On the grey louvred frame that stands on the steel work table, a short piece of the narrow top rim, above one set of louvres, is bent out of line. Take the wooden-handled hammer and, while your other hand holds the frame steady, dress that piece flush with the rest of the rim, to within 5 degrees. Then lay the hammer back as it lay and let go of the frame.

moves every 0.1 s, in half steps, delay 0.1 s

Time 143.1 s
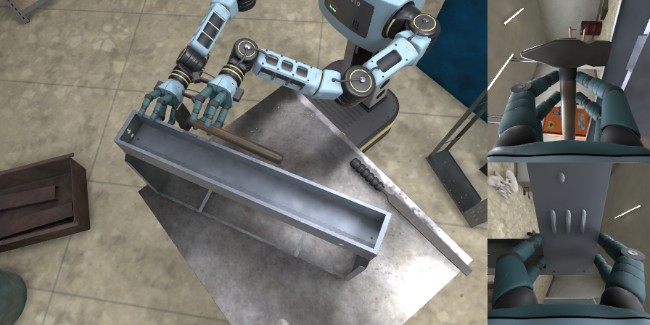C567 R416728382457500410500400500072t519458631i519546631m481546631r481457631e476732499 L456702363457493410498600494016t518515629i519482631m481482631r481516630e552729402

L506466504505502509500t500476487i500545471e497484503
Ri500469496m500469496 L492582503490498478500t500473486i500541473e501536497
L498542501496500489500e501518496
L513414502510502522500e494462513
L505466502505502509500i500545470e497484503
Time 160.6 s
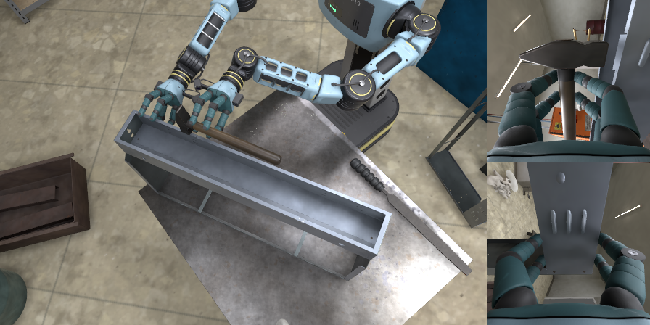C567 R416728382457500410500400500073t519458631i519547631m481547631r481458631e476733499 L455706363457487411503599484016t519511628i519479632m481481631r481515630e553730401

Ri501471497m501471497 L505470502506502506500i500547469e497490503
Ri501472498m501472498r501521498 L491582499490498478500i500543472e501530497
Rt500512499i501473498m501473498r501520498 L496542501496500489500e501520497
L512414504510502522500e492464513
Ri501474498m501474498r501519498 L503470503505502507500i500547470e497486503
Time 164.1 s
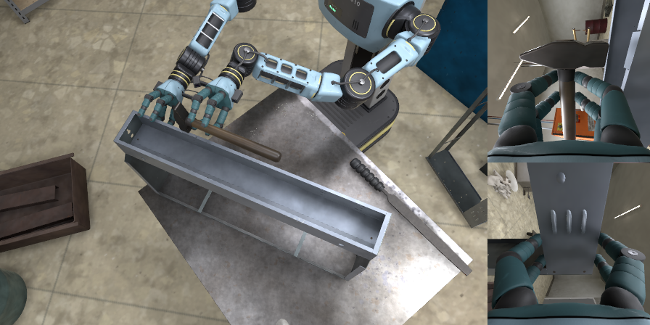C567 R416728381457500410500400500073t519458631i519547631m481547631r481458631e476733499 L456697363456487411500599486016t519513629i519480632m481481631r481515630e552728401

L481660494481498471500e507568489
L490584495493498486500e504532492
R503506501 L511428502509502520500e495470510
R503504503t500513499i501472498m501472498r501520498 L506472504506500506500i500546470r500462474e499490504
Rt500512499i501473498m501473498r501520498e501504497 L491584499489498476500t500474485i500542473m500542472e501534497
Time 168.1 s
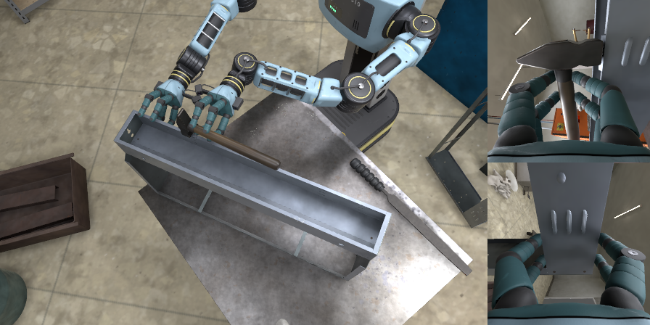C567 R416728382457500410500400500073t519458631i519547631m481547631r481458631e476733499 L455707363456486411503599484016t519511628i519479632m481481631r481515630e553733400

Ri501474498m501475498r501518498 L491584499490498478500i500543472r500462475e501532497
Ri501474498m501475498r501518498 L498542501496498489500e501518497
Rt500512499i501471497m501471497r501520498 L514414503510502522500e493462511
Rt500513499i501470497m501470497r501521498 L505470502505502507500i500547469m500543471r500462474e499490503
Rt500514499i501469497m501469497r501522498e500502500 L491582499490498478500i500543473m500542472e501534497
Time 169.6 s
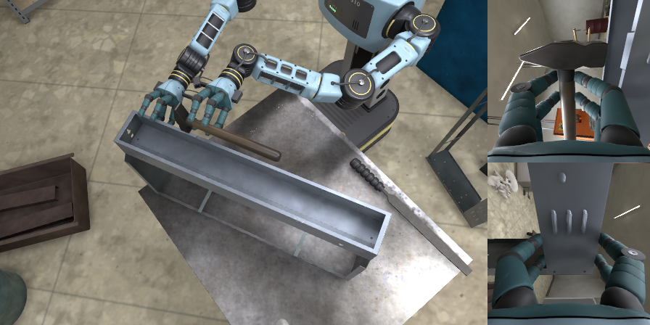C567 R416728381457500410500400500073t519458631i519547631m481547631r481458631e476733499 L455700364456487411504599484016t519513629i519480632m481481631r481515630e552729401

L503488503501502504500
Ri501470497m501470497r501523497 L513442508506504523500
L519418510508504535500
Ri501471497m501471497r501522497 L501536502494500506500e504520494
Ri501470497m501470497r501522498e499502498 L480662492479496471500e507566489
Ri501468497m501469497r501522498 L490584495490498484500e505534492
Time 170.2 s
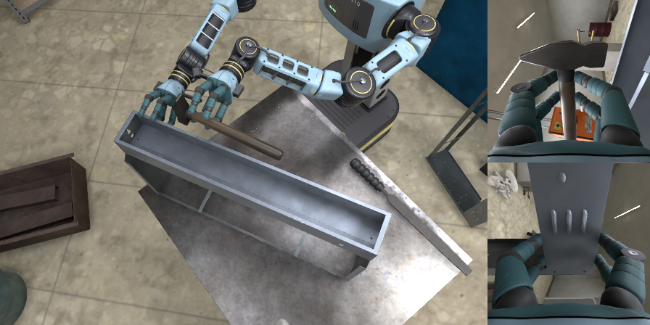C567 R416728381457500410500400500073t519458631i519547631m481547631r481458631e476733499 L457693365456484411493599486016t519512629i519480632m481481631r481515630e552727401

L512430504507504519500e498470505
Ri501469497m501469497r501522498 L508472504506502506500i500546470r500462474e498488501
Ri501470497m501470497r501523497 L490584497492498477500t499475485i500542473m500542472e501530497
Ri501468496m501468496r501523497 L497542499496498489500e499518498
Rt500515499i501467496m501468496r501524497 L514412503510502522500e494470513
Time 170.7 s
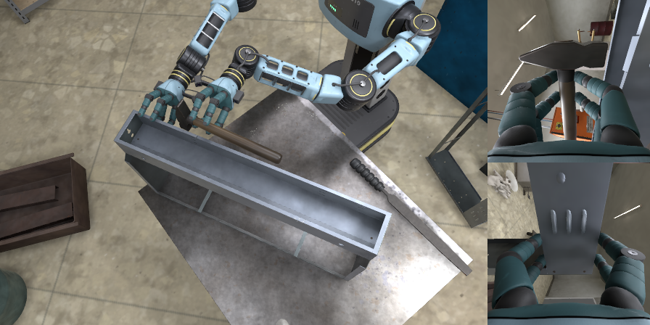C567 R416728382457500410500400500073t519458631i519547631m481547631r481458631e476733499 L456703364456483412499598482016t519513629i519480632m481481631r481515630e553731400

L505470502506500506500t500479488i500548469m500543471e498492505
Ri501469497m501470497r501524497 L490582497490498478500i500543473m500543472r500462475e500532500
L497540499496500489500e501518497
Ri501468496m501468496r501524497 L512412504510504522500e495466510
L505470502505502507500i500547469m500543471r500462474e496486501
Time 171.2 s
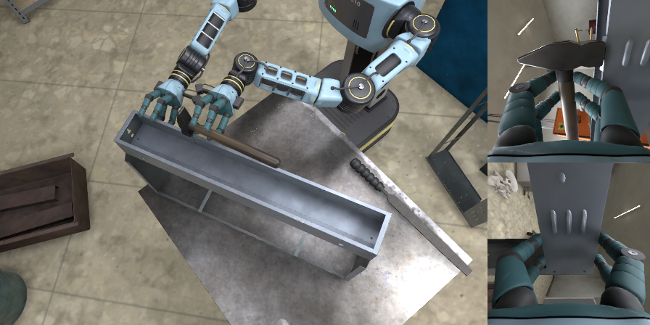C567 R416728382457500410500400500072t519458631i519547631m481547631r481458631e476733499 L455707364456483412503598479016t519510628i519477632m481481632r481515630e553733400

Ri501469497m501470497r501524497 L490582497490498478500t500475486i500543472e501530497
L497542499496498489500e501516497
Ri501468496m501468496r501523497 L515414505510502522500e495464510
Ri501469497m501468496r501523497 L504470505506500506500t499479488i500547469e496486506
Ri501470497m501470497r501523497 L489582500490498478500t499476486i500543472e500532500
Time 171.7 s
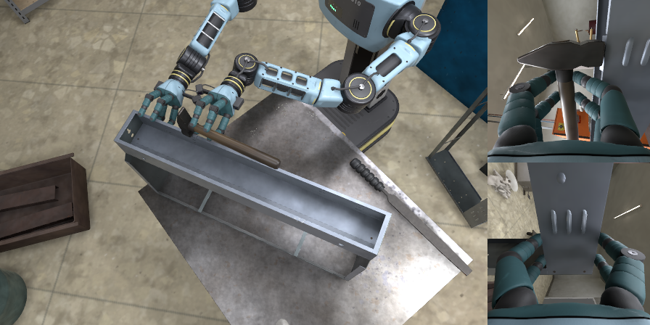C567 R416728381457500410500400500072t519458631i519547631m481547631r481458631e476733499 L455705363456484412500598482016t519512629i519480632m481481631r481515630e553732400

L497540499496500489500e501520497
Ri501469496m501469496r501523497 L514412503510504522500e495466510
L505470502505502507500t500478488i500547470e496486501
Ri501470497m501470497r501523497 L490582497490498478500t500475487i500542473r500462475e501530497
L496542499497498491500e502518499
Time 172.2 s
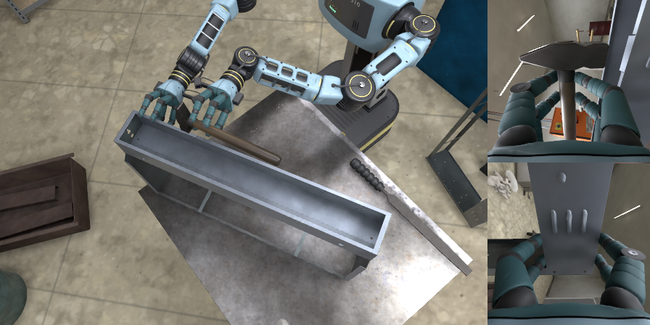C567 R416728381457500410500400500073t519458631i519547631m481547631r481458631e476733499 L456698364456484412495599484016t518513628i519480632m481481631r481515630e553729401

L514414503510502522500e493464511
Rt500514499i501471497m501471497r501522497 L503470503505500507500i500547469r500462474e498486505
L491582499490498478500t500475486i500543473m500542472e501530497
L498542501496500489500e501518496
L514412503510504522500e495468510
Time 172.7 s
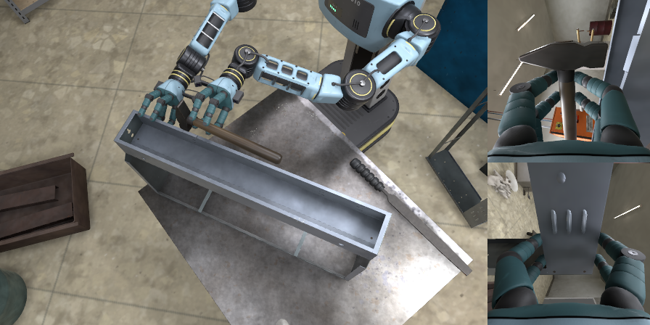C567 R416728382457500410500400500073t519458631i519547631m481547631r481458631e476733499 L456703364456484412500598482016t518513629i519480632m481481631r481516630e553731400

L505468502505502507500i500547469m500543471e497490503
Rt500513499i501472498m501472498r501521498 L490582497490498478500i500543473m500542472e500532500
L497540499496498489500e499516498
L512412504510502522500e494466513
Rt500512499i501472497m501472497r501520498 L504470505505500507500i500547469m500543471e498490505
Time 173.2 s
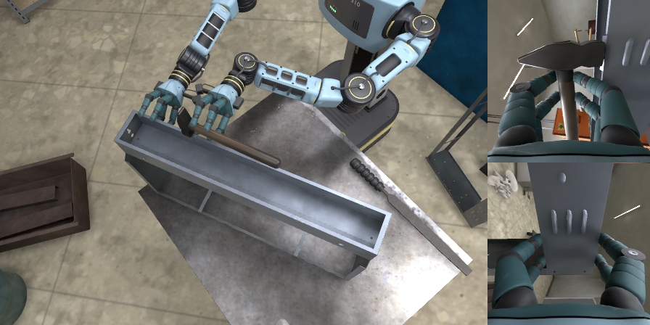C567 R416728382457500410500400500073t519458631i519547631m481547631r481458631e476733499 L455707363456483412503598480016t519510628i519477632m481481631r481515630e553733400

L491582499490498478500i500543472m500542472e501530497
L497542499497500491500e502514495
L514412503510504522500e495462508
Ri501473498m501473498r501520498 L505470502507502508500i500547469m500543471e497490503
L491582499490498478500i500543472m500542472e500536500
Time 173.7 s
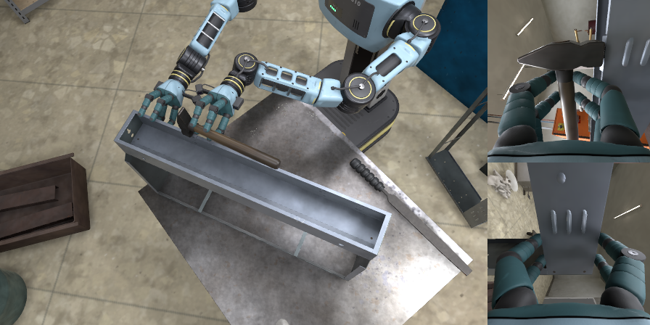C567 R416728381457500410500400500073t519458631i519547631m481547631r481458631e476733499 L455705363456484412500598482016t519512629i519480632m481481631r481515630e553732400

L497542499496498489500e500520500
L512412504510502522500e494464513
L504470505505500507500i500547469m500543471e498488505
Ri501474498m501474498r501519498 L491580499490498478500i500543473m500542472e501528497
L497540499496500489500e502516495
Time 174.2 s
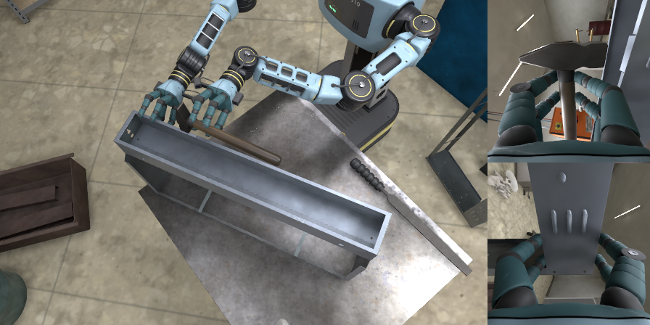C567 R416728381457500410500400500073t519458631i519547631m481547631r481458631e476733499 L456698364456484411495599485016t519512629i519480632m481481631r481515630e552729401

Ri501474498m501474498r501519498 L516398503511504524500e493456511
Rt500511499i501474498m501474498r501518498 L516384509512504521500i500547469m500543471
Ri501474498m501475498r501518498 L507452508499500498500i500543472m500542472
Ri501475498m501475498r501518498 L498528505491498480500
Rt500511500i501473498m501473498r501518499 L493542498
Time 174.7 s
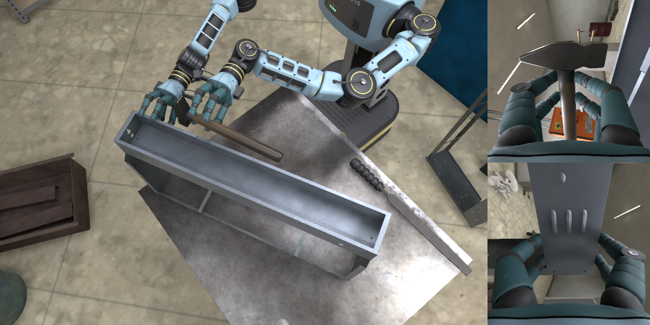C567 R416728382457500410500400500073t519458631i519547631m481547631r481458631e476733499 L457695364456485412495599485016t519513629i519480632m481481631r481516630e553728401

Ri501475499m501475499r501518499
L501506502
Ri501472498m501472498r501519499
Rt500513499i501470497m501470497r501521498
Rt500514499i501469496m501469496r501522497 L503488501501500504500
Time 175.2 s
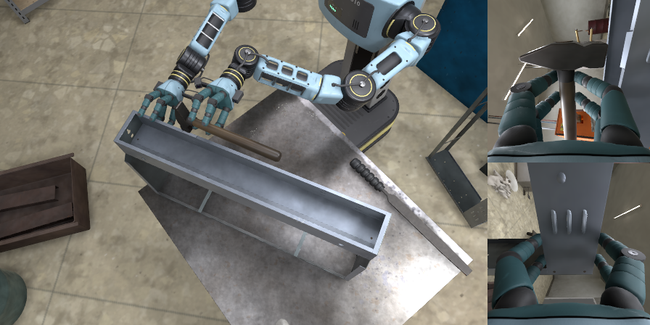C567 R416728381457500410500400500073t519458631i519547631m481547631r481458631e476733499 L456700364455485412503598481016t519513629i519480632m481481631r481516630e553730400

Ri501468496m501469496r501523497 L510440503512502521500
Ri501469497m501469497r501523497 L513416502520502531500
Ri501471497m501472497r501522497 L497534497505500502500e497516503
Re501502496 L480662492488496466500e504562492
Rt500513499i501472497m501472497r501521497 L490582495494498483500e504534494
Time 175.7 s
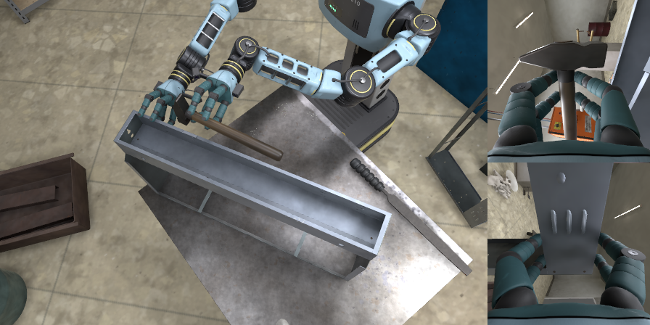C567 R416728382457500410500400500073t519458631i519547631m481547631r481458631e476733499 L456696364456486411496599486016t519512629i519480632m481481631r481516630e552727402

L511428502509502520500e495468510
Ri501472498m501473498r501520498 L506470504505502507500i500546470e497490503
Rt500512499i501473498m501473498r501519498e499502498 L492584501490498478500t500475485i500542473e503532497
Ri501474498m501474498r501519498 L496544499496500489500e501520497
Rt500511499i501474498m501475498r501518498 L511414502510502522500e494464513
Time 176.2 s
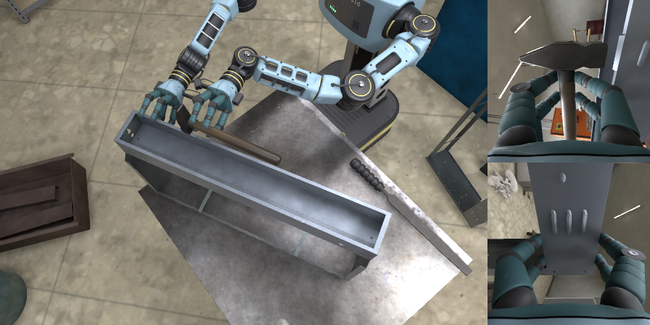C567 R416728382457500410500400500073t519458631i519547631m481547631r481458631e476733499 L455706363456486411504598483016t519512628i519479632m481481631r481516630e552731401

Ri501474498m501474498r501518498 L505470502506502506500t499478487i500547469m500543471e497488503
Rt500511500i501475499m501475499r501517499 L492582501490498478500i500543473m500542472e503530497
Rt500510500i501476499m501476499r501517499 L498542501496500489500e501516496
L511412502510502522500e494462513
Ri501473498m501474498r501517499 L504470501506500506500t500478488i500547469m500543471e498490505
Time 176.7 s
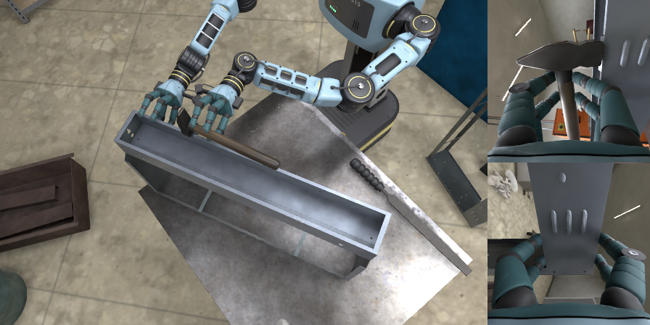C567 R416728382457500410500400500073t519458631i519547631m481547631r481458631e476733499 L455707363456486411504598483016t519511628i519479632m481481631r481515630e553733400

Rt500512499i501471497m501471497r501520498 L491582499490498478500i500542473m500542472r500462475e501532497
L498542501496500489500e501518496
Rt500514499i501470497m501470497r501522498 L512412504510502522500e494462513
Ri501471497m501471497r501522498 L505470502505502507500i500547469m500543471r500462474e499490503
Rt500513500i501473498m501473498r501521498e500504500 L492582501490498478500t500475486i500543473m500542472e501534497
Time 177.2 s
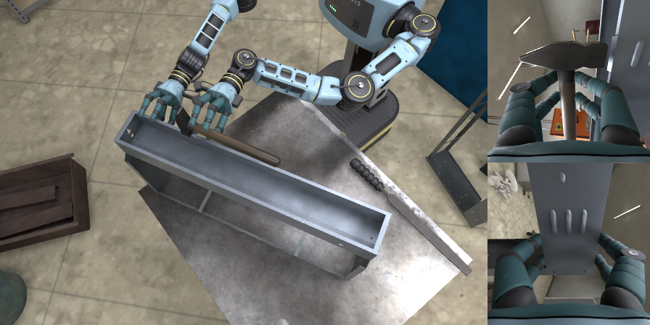C567 R416728381457500410500400500073t519458631i519547631m481547631r481458631e476733499 L455700363456487411499599486016t519513629i519480632m481481631r481516630e552731401

Ri501473498m501474498r501520498 L498542501496500489500e501522497
Ri501474498m501474498r501520498e500498500 L511412502510502522500e492460513
Rt500513499i501471497m501471497r501521498 L504470501505500509500i500547469m500543471e498488505
Rt500514499i501469497m501469497r501522498 L491582499490498478500i500543472m500542472e502532499
L498542501496500489500e501516496
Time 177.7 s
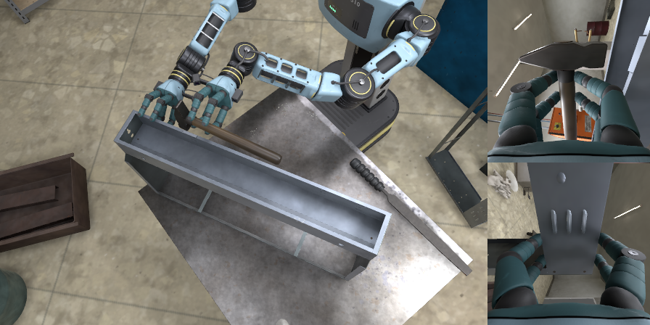C567 R416728382457500410500400500073t519458631i519547631m481547631r481458631e476733499 L456699364456487411498599486016t519513629i519480632m481481631r481516630e552729401

L511412502510502522500e494462513
L503470503505502507500i500547469m500543471e497486503
Ri501471497m501471497r501523497 L490582502490498478500i500543472m500542472r500462475e502534499
Ri501469497m501470497r501523497 L498542501496500489500e501518496
Ri501469496m501469496r501523497 L513412502510502522500e494464513
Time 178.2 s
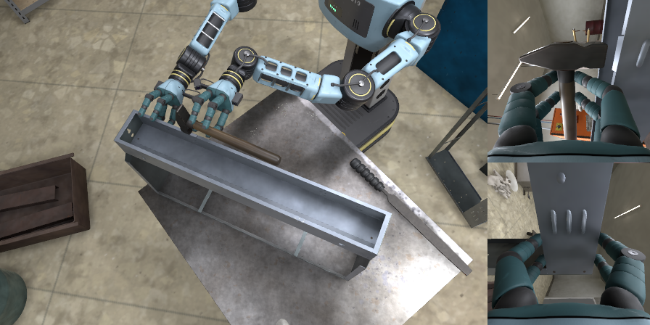C567 R416728382457500410500400500073t519458631i519547631m481547631r481458631e476733499 L455707363456487411504598483016t519511629i519479632m481481631r481516630e552731401

L505468502507502508500i500547469m500543471r500462474e497486503
Ri501471497m501471497r501522497 L492582501490498478500i500543473m500542472e503532497
L498540501496500489500e501522497
L511412502510502522500e492462513
L504470501506500506500i500547469m500543471e498488505
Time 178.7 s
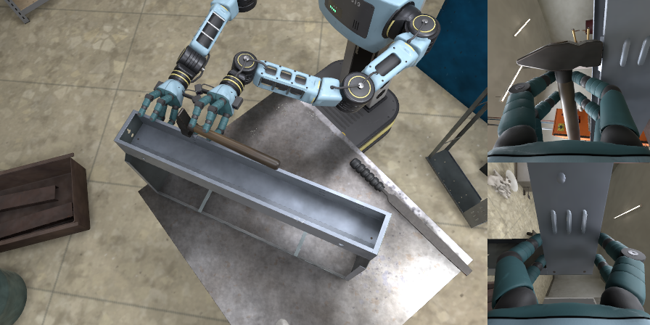C567 R416728382457500410500400500073t519458631i519547631m481547631r481458631e476733499 L455707363456487411504599484016t519511628i519478632m481481631r481515630e553732401

Rt500513499i501471498m501472498r501521498 L492582501490498478500i500543472m500542472e503530497
Ri501472498m501472498r501521498 L498544501496500489500e502520495
L513412502510502522500e494466513
Ri501471497m501471497r501520498 L504470501505502509500i500547469m500543471e497490503
Ri501472498m501472498r501520498 L492582501490498478500i500543473m500542472e504534499
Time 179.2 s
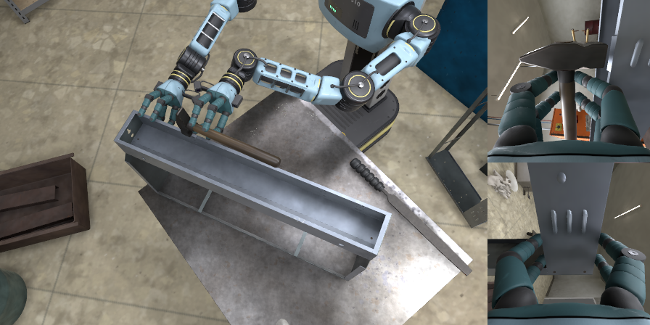C567 R416728381457500410500400500073t519458631i519547631m481547631r481458631e476733499 L455700363456488411499599487016t519513629i519480632m481481631r481516630e552731401

L496542501496500489500e501518497
L511412502510502522500e494460513
L503470503505502507500i500547469m500543471e497484503
Rt500512499i501473498m501473498r501519498 L492582501490498478500i500543472m500542472e503532497
L498542501496500489500e501518496
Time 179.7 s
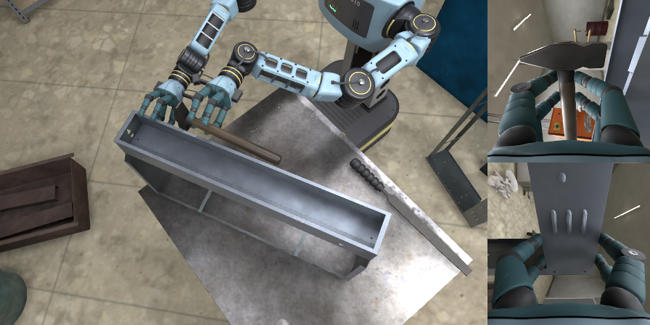C567 R416728381457500410500400500073t519458631i519547631m481547631r481458631e476733499 L456698363456487411497599487016t519512629i519480632m481481631r481516630e552728402

Ri501472497m501472497r501519498 L513412502510502522500e494466513
L505468502505500509500i500547469m500543471e498490505
Ri501473498m501474498r501519498 L492584501490498478500i500543472m500542472r500462475e501532497
L496542501496500489500e501520497
Rt500511499i501474498m501474498r501519498 L513398502511502524500e493454515
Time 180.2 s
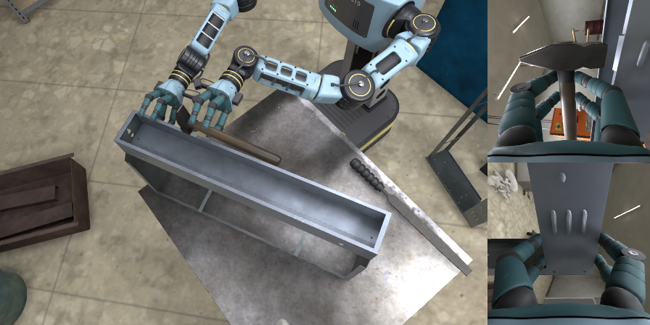C567 R416728382457500410500400500073t519458631i519547631m481547631r481458631e476733499 L455707363456488411504599484016t519512629i519479632m481481631r481516630e552731401

Ri501474498m501474498r501518498 L513384506512504521500i500547469m500543471r500462474
Ri501474498m501475498r501518498 L505452509499500498500i500543473m500542472
Rt500511500i501475499m501475499r501518499 L498528505491500480500
Ri501474498m501474498r501518499 L496542499491498482500
Ri501475499m501475499r501518499
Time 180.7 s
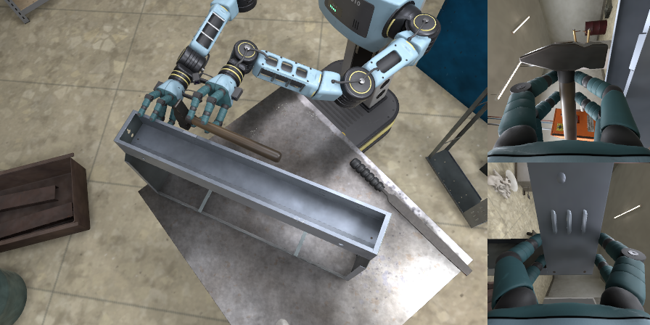C567 R416728381457500410500400500073t519458631i519547631m481547631r481458631e476733499 L455698364456488411503599485016t519513629i519480632m481481631r481516630e552728402

Ri501473498m501473498r501518499 L501506502
Rt500512499i501471497m501472497r501520498
Rt500513499i501470497m501470497r501521498
L502488499503500503500
Ri501472498m501472498r501521498 L503438484519496517500
Ri501473498m501473498r501520498 L501412472530494525500
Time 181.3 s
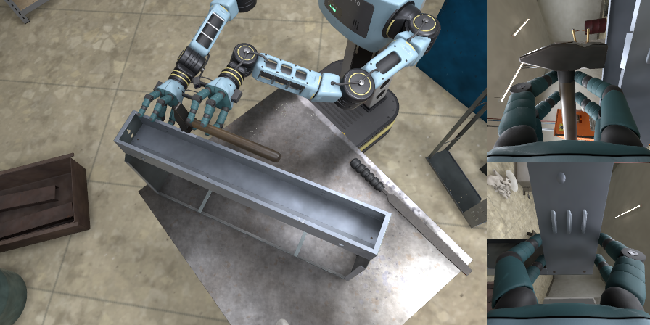C567 R416728381457500410500400500073t519458631i519547631m481547631r481458631e476733499 L455700364456488411505599484016t519513629i519480632m481481631r481516630e552729401

L493522481519494500500
L485668501495496463500e503566490
Rt500512499i501472497m501472497r501520498 L492614503496498476500e505546485
Ri501472498m501473498r501519498 L507436491511498517500e492462524
Ri501474498m501474498r501519498 L505444496509500514500i500547469m500543471e492470513
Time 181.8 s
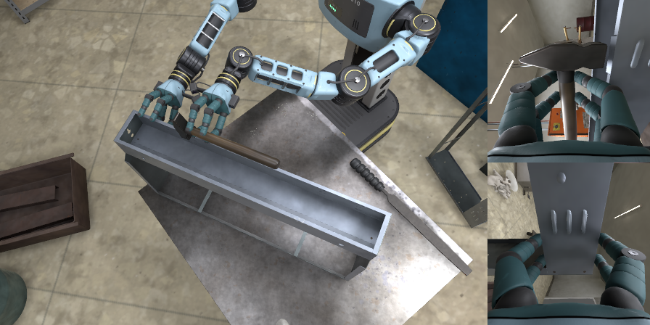C567 R416728381457500410500400500073t519458631i519547631m481547631r481458631e476733499 L454707361459495409509599491016t519510628i519477633m481481631r481515630e550730404

L495574510491502480500t499475486i500543472r500463475e505538490
Rt500511500i501475499m501475499r501518499 L497566510494502483500e508532487
Ri501474498m501475498r501518498 L508426493509500518500e491462522
Ri501475499m501475499r501518499 L506444498509500514500i500547469r500463475e492470513
Rt500512499i501471497m501472497r501520498 L497574510491502480500t500475485i500543472e506538487
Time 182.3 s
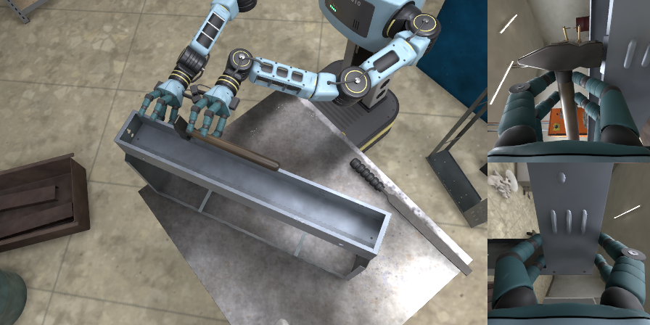C567 R416728381457500410500400500073t519458631i519547631m481547631r481458631e476733499 L454706360459497409507600493016t518512629i519480632m481481631r481515629e549729405

L499564509494502483500e506536487
Rt500514499i501470497m501470497r501521498 L508426493509500518500e490460520
Ri501472498m501473498r501521498 L506444498507500512500t500479488i500547469
Rt500513500i501473498m501474498r501520498 L495574510491502480500t500476487i500544472
Rt500512499i501474498m501474498r501520498 L497570510491502482500
